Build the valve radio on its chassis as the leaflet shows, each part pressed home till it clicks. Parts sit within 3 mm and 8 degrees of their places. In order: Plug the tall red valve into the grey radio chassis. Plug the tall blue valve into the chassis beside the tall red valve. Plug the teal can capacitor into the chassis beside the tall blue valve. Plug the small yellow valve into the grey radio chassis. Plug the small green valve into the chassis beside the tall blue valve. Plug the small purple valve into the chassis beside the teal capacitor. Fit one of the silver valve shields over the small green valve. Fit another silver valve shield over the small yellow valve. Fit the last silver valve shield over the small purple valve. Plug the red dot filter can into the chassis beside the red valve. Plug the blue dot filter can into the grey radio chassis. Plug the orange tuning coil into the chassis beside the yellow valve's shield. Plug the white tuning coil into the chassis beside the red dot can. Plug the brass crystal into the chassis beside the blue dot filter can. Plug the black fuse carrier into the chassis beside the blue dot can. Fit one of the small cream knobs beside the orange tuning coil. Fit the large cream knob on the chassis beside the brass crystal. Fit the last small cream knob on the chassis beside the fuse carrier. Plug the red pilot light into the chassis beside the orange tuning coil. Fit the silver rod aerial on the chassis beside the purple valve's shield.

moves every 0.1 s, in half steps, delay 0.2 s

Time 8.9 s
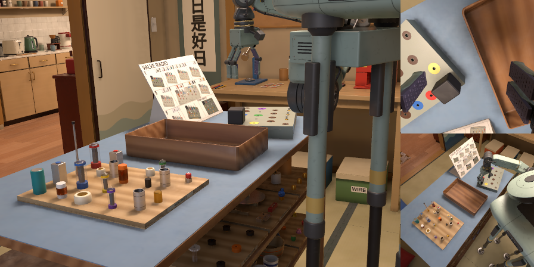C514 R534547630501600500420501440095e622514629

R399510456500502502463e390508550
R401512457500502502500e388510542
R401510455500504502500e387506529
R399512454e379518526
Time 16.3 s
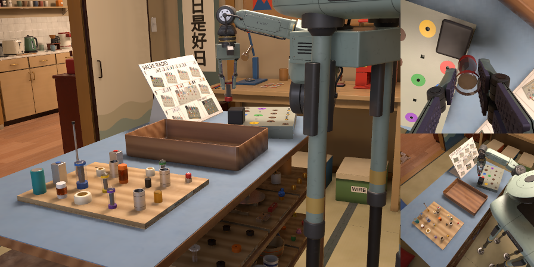C514 R527562673499600499400499495027e608526642

R518544517
R504526503
R500508500
hold
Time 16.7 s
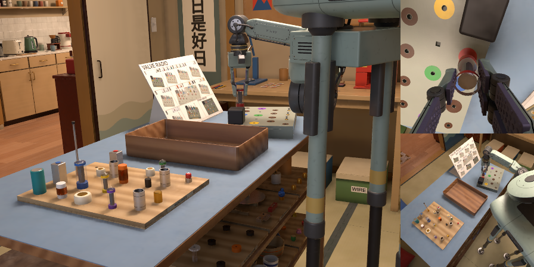C514 R536571681500600500400500498027e615530641

hold
R496516501
R494528501
R496530501
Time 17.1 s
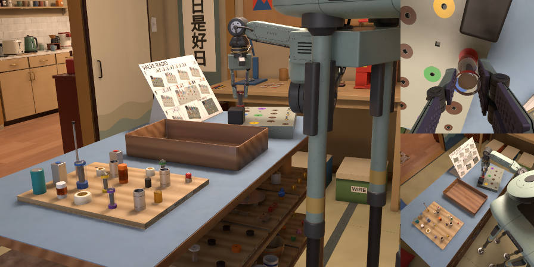C514 R536572681500600500400500498027e615530641

R498520502
R500516500
R500516500
R500520500
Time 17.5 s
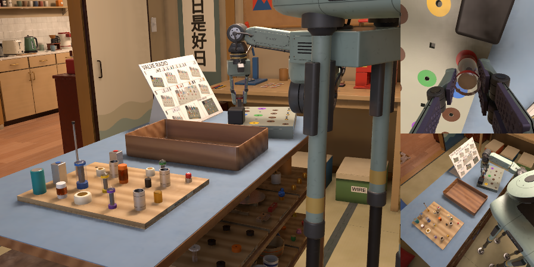C514 R535578681500600500400500498027e615533642

R498524500500500502500
R500516500
hold
hold
